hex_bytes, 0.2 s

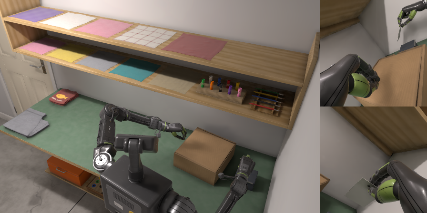R 493 1155 1089, 41 54 73, 25 -84 48, 0, tips 15 42 123, 23 53 125, 7 53 125, -10 43 56, -22 42 51. L 150 1175 1303, 53 85 0, -85 53 -3, 0, tips 13 -42 123, 21 -50 125, 5 -50 125, -12 -51 122, -28 -53 109. Base. Camera 1384, 0 58 82, 100 0 0

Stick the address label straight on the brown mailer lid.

85680B8058037E7810FFF800800800800800800800800800800800800800800800800800800800800800FFF800800800800800800800800800800800800800800800800800800
